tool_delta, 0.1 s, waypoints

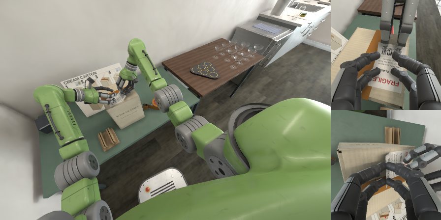R -252 486 473, -44 84 -33, -67 -55 -50, 0, tips 18 -5 146, 18 6 146, -18 6 146, -18 -6 146. L -310 478 437, 54 62 57, 73 0 -69, 22, tips 18 19 147, 18 -19 147, -18 -19 147, -18 19 147. Base. Head -24 55. Camera 778, 0 82 57, 100 0 0

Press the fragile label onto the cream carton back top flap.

R500499500502500500501t500509496i500483491m500486493r500511495 L490501512499501500501i500500500m500500500r500500500 B500500500 E502500
